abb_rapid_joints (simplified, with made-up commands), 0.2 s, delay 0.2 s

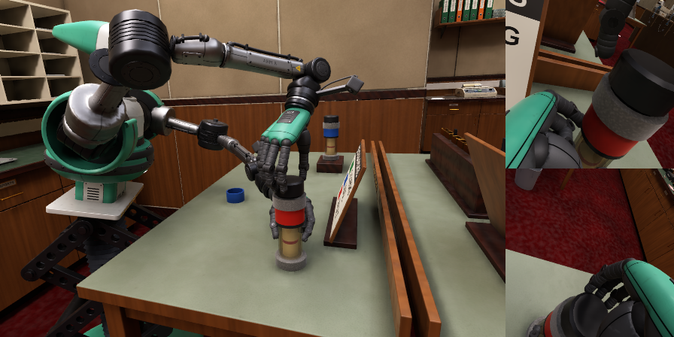R joints 148 41 -143 82 111 -112 156, 503 -386 984, 1 -2 -100, -72 -69 1, 62, tips 15 8 124, 22 85 126, 4 87 126, -13 79 122, -28 82 110. L joints 87 -14 -93 57 69 -17 80, 498 -381 865, -31 -81 -50, -93 36 1, 27, tips 14 -18 124, 15 -76 125, 6 -45 63, -10 -43 56, -22 -42 51. Torso joints 169. Base. Camera 383 -944 1171, 8 96 -27, 99 -10 -6
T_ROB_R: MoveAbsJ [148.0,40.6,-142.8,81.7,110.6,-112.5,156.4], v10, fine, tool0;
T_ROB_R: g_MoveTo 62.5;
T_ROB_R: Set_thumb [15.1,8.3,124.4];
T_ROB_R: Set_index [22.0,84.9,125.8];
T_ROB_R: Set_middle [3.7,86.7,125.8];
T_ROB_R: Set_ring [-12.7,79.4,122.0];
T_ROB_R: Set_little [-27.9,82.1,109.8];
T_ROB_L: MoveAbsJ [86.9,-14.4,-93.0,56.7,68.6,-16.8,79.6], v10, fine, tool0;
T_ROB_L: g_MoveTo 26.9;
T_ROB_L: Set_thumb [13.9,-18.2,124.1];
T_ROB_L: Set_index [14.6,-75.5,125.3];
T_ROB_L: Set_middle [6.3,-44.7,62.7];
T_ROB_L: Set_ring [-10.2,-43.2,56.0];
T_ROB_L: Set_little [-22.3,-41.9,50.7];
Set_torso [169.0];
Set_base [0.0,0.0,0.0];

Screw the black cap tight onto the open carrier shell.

T_ROB_R: MoveAbsJ [149.3,60.8,-129.0,107.2,78.4,-105.4,118.4], v600, fine, tool0;
T_ROB_R: g_MoveTo 65.6;
T_ROB_R: Set_thumb [15.1,6.3,124.4];
T_ROB_R: Set_index [20.8,87.3,125.8];
T_ROB_R: Set_middle [3.7,86.6,125.7];
T_ROB_R: Set_ring [-12.7,87.2,121.9];
T_ROB_R: Set_little [-27.6,89.2,109.2];
T_ROB_L: MoveAbsJ [86.9,-14.5,-93.1,56.5,68.8,-16.7,79.4], v10, fine, tool0;
T_ROB_L: g_MoveTo 12.4;
T_ROB_L: Set_thumb [15.5,-52.2,114.0];
T_ROB_L: Set_index [19.6,-40.5,114.3];
T_ROB_L: Set_ring [-10.3,-43.2,56.3];
T_ROB_L: Set_little [-22.0,-41.9,50.7];
